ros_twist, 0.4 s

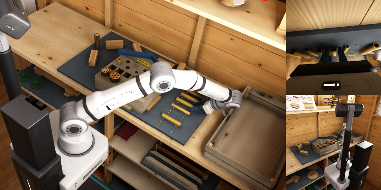R 536 -328 914, -1 71 -71, -100 -2 0, 29. Base. Camera -523 -658 2049, 60 36 -71, 58 -81 9

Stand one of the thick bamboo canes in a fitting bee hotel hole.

twist: {linear: {x: 0.000, y: 0.000, z: -0.003}, angular: {x: 0.01, y: -0.01, z: 0.00}}
gripper: {position: 0.000}
cmd_vel: {linear: {x: 0.000, y: 0.000}, angular: {z: 0.000}}
